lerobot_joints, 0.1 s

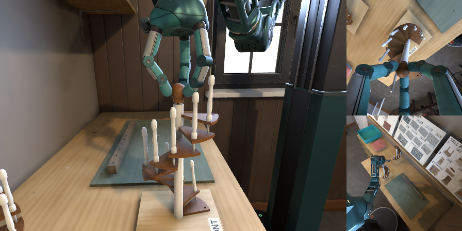R joints -52 41 83 -20 -86 -145, 451 433 283, 1 13 -99, -97 -24 -4, 20, tips 0 -21 151, 14 8 150, -15 9 151. Torso joints 830. Base. Camera 473 779 337, -3 -96 -28, -100 3 -1
{"j1.pos": -52.3, "j2.pos": 41.4, "j3.pos": 82.7, "j4.pos": -20.4, "j5.pos": -85.7, "j6.pos": -144.8, "grip.pos": 13, "thumb_x.pos": 0.0, "thumb_y.pos": -21.0, "thumb_z.pos": 151.2, "index_x.pos": 13.6, "index_y.pos": 7.9, "index_z.pos": 150.3, "middle_x.pos": -15.4, "middle_y.pos": 8.9, "middle_z.pos": 150.7, "t1.pos": 829.8, "forward.pos": 0.0, "left.pos": 0.0, "turn_left.pos": 0.0}

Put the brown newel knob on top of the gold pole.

{"j1.pos": -55.7, "j2.pos": 44.6, "j3.pos": 76.3, "j4.pos": -34.6, "j5.pos": -93.2, "j6.pos": -124.8, "grip.pos": 4, "thumb_x.pos": 0.0, "thumb_y.pos": 1.9, "thumb_z.pos": 139.2, "index_x.pos": -8.4, "index_y.pos": -8.1, "index_z.pos": 134.3, "middle_x.pos": 8.6, "middle_y.pos": -11.1, "middle_z.pos": 132.7, "t1.pos": 829.9, "forward.pos": 0.0, "left.pos": 0.0, "turn_left.pos": 0.0}
